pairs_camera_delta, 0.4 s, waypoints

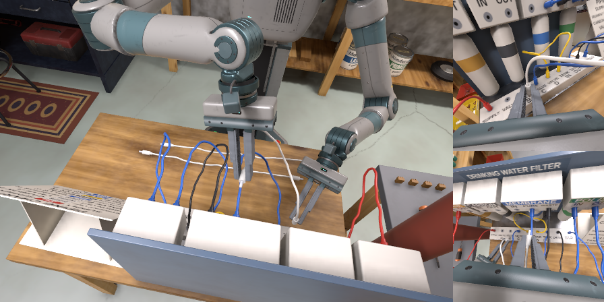R 36 46 562, 8 84 54, -95 -10 30, 13. L 197 187 737, -53 84 -13, -81 -46 35, 13. Base. Camera 800, 6 -59 -80

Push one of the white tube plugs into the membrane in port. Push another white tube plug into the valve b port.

R: position x=+40 y=+77 z=-9 rotation rx=-1.5 ry=-2.8 rz=-4.6 grip=-13 | L: position x=-3 y=+52 z=-21 rotation rx=-2.8 ry=-7.8 rz=-0.4 grip=-13 | base forward=+0 left=+0 turn_left=+0.0
